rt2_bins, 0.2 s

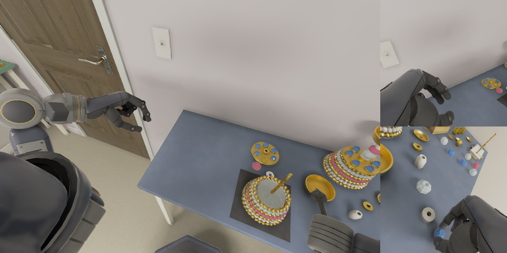R 282 -325 18, 0 0 -100, 17 -99 0, 6, tips 15 32 124, 15 61 125, 7 44 73, -10 41 64, -21 39 57. L 342 262 283, 17 -54 -82, -94 17 -30, 19, tips 15 -30 124, 24 -64 125, 6 -64 125, -10 -40 66, -21 -40 59. Base. Camera 104 28 627, 60 23 -76, 36 -93 0

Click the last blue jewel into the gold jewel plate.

0 128 127 131 128 128 128 255 128 129 127 128 128 128 128 128 126 128 128 126 129 128 127 128 128 128 128 128 128 203 128 128 128 128 128 128 128 128 128 128 128 128 128 128 128 128 128 128
